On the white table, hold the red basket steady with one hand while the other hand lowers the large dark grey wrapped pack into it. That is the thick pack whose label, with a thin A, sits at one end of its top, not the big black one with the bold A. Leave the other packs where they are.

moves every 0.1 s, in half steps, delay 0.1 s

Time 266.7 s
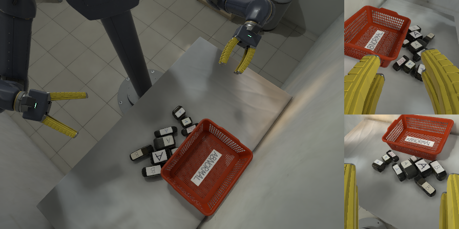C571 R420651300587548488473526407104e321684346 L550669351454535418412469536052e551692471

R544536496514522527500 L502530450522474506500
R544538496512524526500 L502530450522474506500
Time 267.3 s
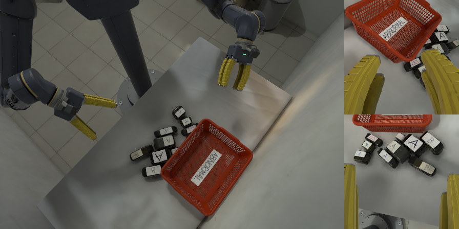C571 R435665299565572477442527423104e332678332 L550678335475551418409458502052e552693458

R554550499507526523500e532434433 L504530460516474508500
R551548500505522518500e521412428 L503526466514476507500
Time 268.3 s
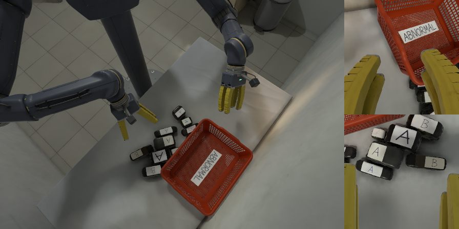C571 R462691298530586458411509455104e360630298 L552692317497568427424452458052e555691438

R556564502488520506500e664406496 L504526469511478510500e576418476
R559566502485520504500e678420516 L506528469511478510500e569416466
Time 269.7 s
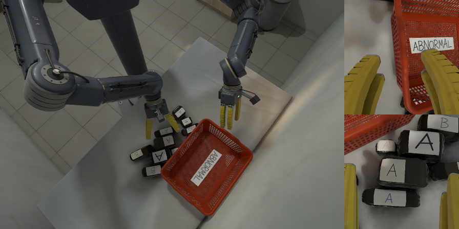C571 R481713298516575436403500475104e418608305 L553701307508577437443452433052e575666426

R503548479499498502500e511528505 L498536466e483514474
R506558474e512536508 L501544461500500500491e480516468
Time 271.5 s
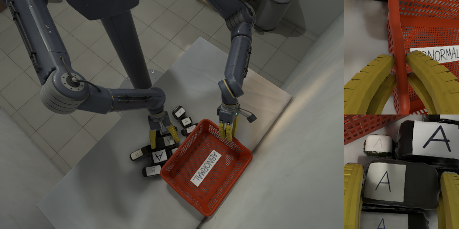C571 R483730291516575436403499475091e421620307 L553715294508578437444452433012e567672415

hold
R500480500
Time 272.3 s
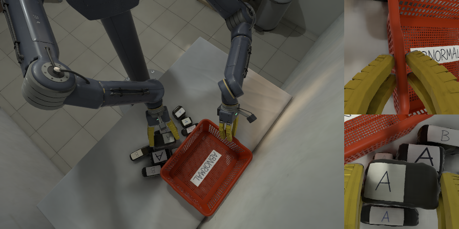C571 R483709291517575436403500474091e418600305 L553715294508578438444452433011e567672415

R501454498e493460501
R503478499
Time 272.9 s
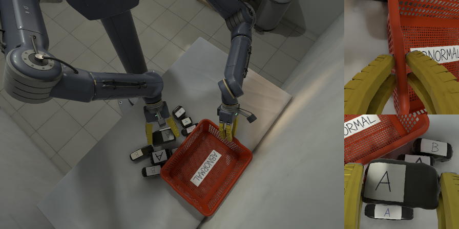C571 R483700291516575436403499475091e417595305 L553715294508578438443452433011e567672415

R529486476
R549480461502496501500
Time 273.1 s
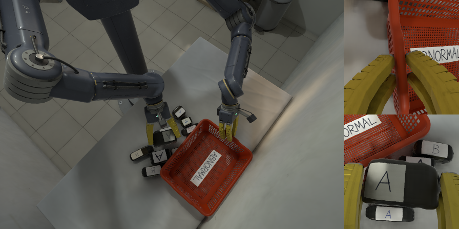C571 R485700289516575436403499475091e418595305 L553715294508578438443452433011e567672415

R564478449500492500500
R574480442501484498500e511506505
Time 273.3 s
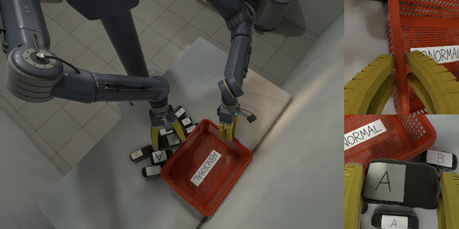C571 R490698285517576437404499473091e418595305 L553715294508578438443452433011e567672415

R578486439501474498500e508514502
R570494445499468497500e501522498
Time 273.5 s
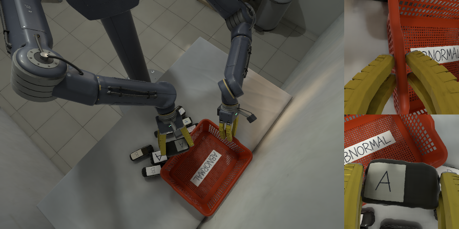C571 R501696277523576439407499464091e421596306 L553715294508578438443452433011e567672415

R563502452499464497500
R558506457499462497500
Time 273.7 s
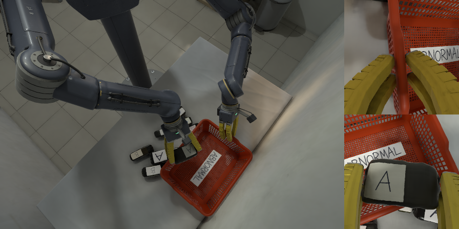C571 R506696273528576441410499456091e421598306 L553715294508578438443452433011e567672415

R556506456499464497500
R559514455501464498500
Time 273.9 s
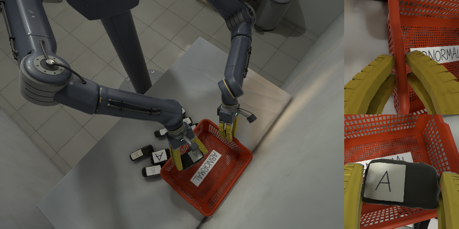C571 R514697267538576447419500442091e421603306 L553715294508578438443452433011e567672415

R560526458501464498500e511566505
R554550461499468497500e518586513
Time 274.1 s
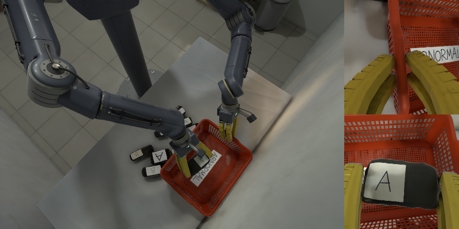C571 R519698263543576452425500434091e421605306 L553715294508578438443452433011e567672415

R544574463498474499500
R530590474498484499500
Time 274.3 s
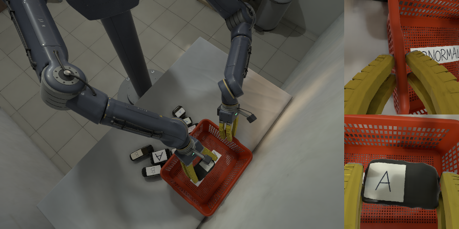C571 R524704259548576457433500426091e423614307 L553715294508578438443452433011e567672415

R519598487e528614540
R511590492
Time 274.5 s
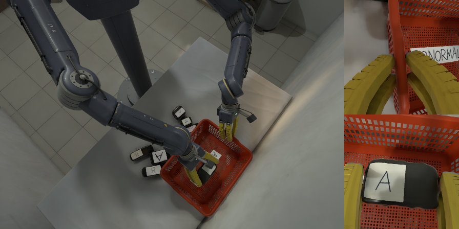C571 R527714257550576459436500423091e427624311 L553715294508578438443452433011e567672415

R505578494
R504554497
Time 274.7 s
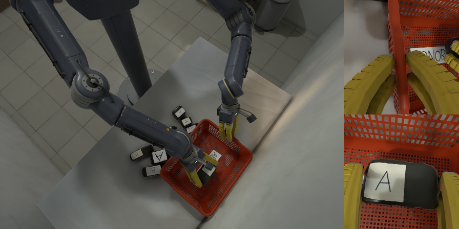C571 R528725256550576459436500423091e432640318 L553715294508578438443452433011e567672415

R500536500
R500516500
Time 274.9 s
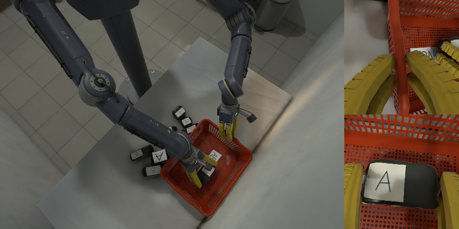C571 R528728256550576459436500423091e433642320 L553715294508578438443452433011e567672415

hold
hold
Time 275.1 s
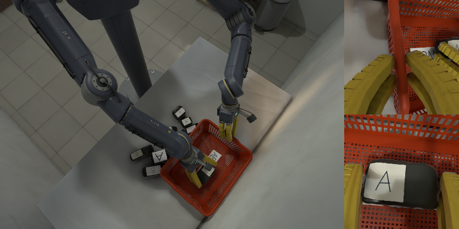C571 R528729256550576458436500423091e433644321 L553715294508578438443452433011e567672415

R500502500500500500515
hold
hold
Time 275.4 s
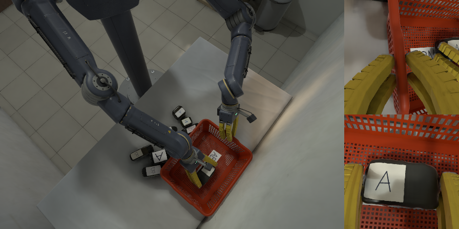C571 R528729256550576458436500423091e434645321 L553715294508578438443452433011e567672415

hold
hold
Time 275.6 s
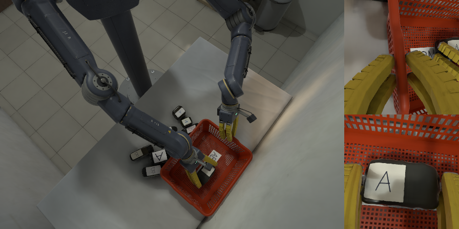C571 R528729256550576458436500423099e434645321 L553715294508578438443452433011e567672415

hold
R499496502
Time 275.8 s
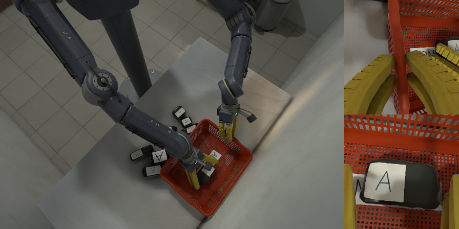C571 R528729256550576458436500423110e434645321 L553715294508578438443452433011e567672415

R499480502
R495460502 L500500500499500502540
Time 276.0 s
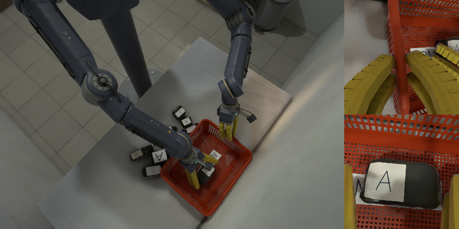C571 R528729256550576458436500423110e433643320 L553715294508578438443452433011e567672415

R490434506 L500500500499500502540
R486414511 L500500500497500501540
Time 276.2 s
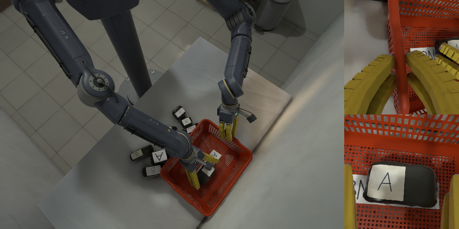C571 R527724256550575458436500423110e429636315 L553715294508578438443452433011e567672415

R479402517 L500500500497500501540
R468402525 L500500500500500500531
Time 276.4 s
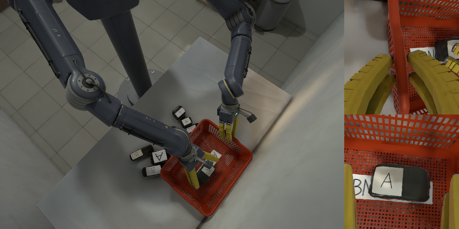C571 R526716257550575458436500423110e427630312 L553715294508577437443452433024e567672416

R460404532
R456408537 L499498502
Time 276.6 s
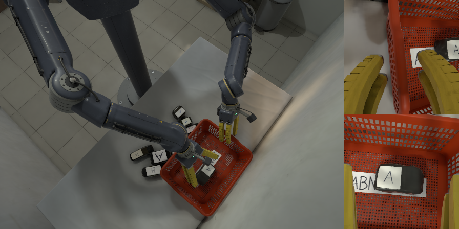C571 R522703260550575457436500423110e418615305 L553715294508577437443452433055e567672416

R456418537e446414474 L498488508
R460426534e453424482 L498474519
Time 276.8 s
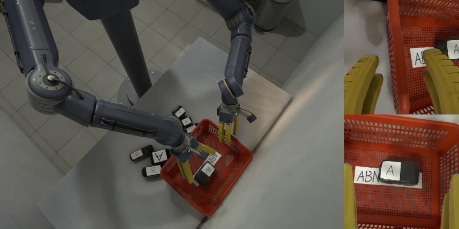C571 R517694264550575457436500423110e412606302 L553715294508577437443452433056e568671416

R469444527e463444489 L498456532
R478464518e477464493 L495440542
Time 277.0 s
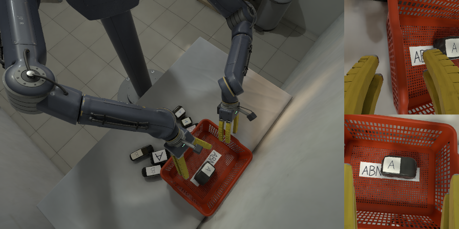C571 R513686268551575458436500423110e407600301 L553711297508577437443452433056e570670419

R491484509e490482498 L494430550
Re498494499 L493426552
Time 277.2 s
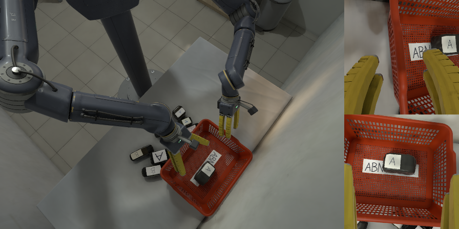C571 R512684269550575458436500423110e406598300 L553706301508577437443452433056e572668420

L494430550
R500500500 L493440543
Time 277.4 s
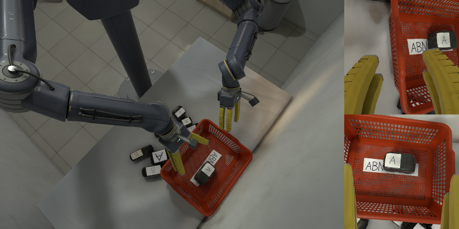C571 R511683269550575458436500423110e406597300 L552698306509577437443452433056e576664424

L496458531
L498472519
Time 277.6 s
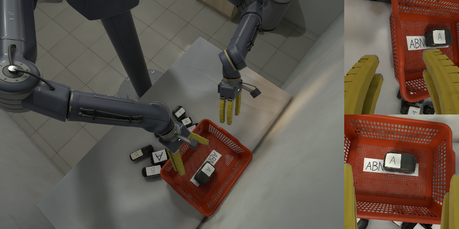C571 R511683269550576458436500423110e406597300 L551690312509577437443452433056e580659428

L498486510
hold
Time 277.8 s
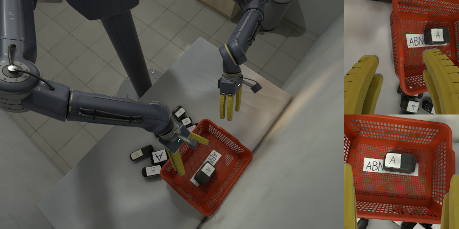C571 R511683269550576458436500423110e406597300 L551688313508577437443452433056e580658428

hold
hold
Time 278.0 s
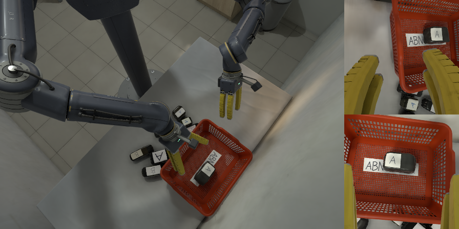C571 R511683269550576458436500423110e406597300 L551688314508577437443452433056e580658429

hold
hold
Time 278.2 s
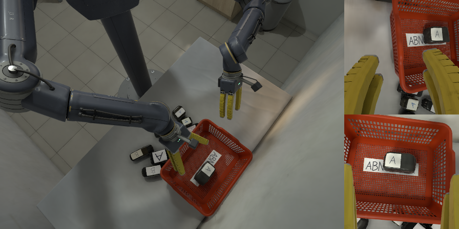C571 R511683269550576458436500423110e406597300 L551688314508577437443452433056e580658429

hold
hold
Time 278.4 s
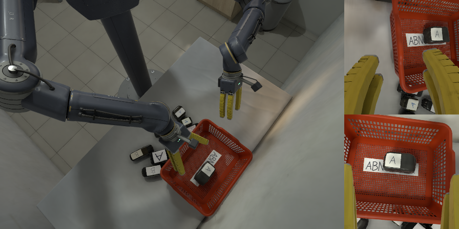C571 R511683269550576458436500423110e406597300 L551688314508577437443452433056e580658429

hold
hold
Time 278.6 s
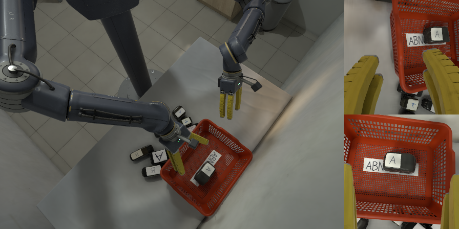C571 R511683269550576458436500423110e406597300 L551688314508577437443452433056e580658429

done
